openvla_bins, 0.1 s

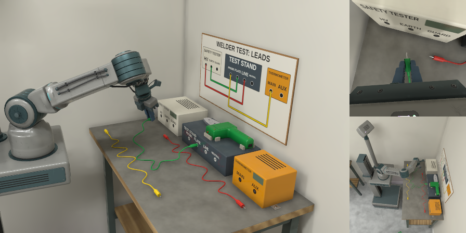R -111 4 1638, 19 75 63, 73 32 -60, 13. Base. Camera 1482, 1 -93 -36

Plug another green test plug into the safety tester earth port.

129 127 132 128 140 134 0 128 128 128
